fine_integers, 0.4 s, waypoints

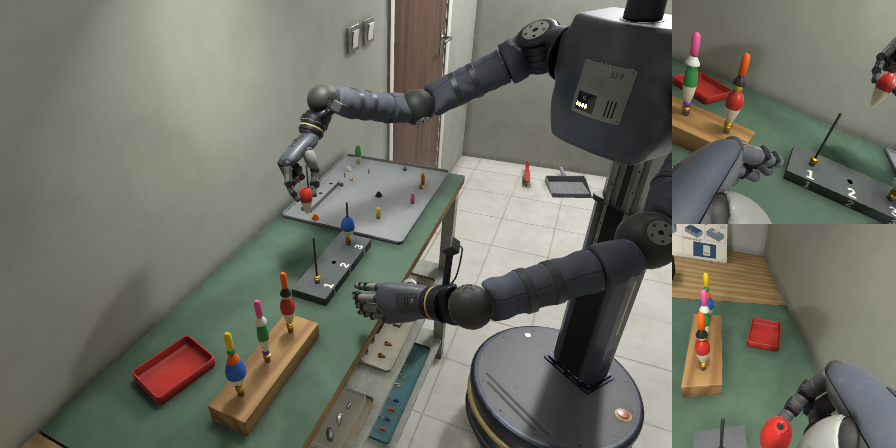R 722 -244 223, 0 38 -93, 100 7 2, 13, tips 15 28 124, 15 67 125, 6 45 63, -10 42 56, -22 42 51. L 665 14 111, -30 -79 -54, -92 38 -4, 96, tips 15 12 123, 21 -106 124, 4 -106 125, -12 -107 122, -28 -104 102. Base. Camera 1077 660 755, -36 -76 -54, -89 46 -5
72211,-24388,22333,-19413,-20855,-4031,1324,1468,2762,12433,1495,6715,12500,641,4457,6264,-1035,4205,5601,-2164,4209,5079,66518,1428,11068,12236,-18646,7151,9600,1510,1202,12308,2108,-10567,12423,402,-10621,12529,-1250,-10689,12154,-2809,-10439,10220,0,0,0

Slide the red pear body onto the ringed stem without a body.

74141,-19310,21533,-19022,-21177,-3971,0,1592,3583,12264,1617,5833,12305,643,4463,6263,-1014,4197,5608,-2122,4173,5139,66456,1407,11109,12230,-18645,7152,9600,1510,1201,12308,2108,-10566,12423,402,-10619,12530,-1250,-10691,12154,-2809,-10438,10221,0,-11,1
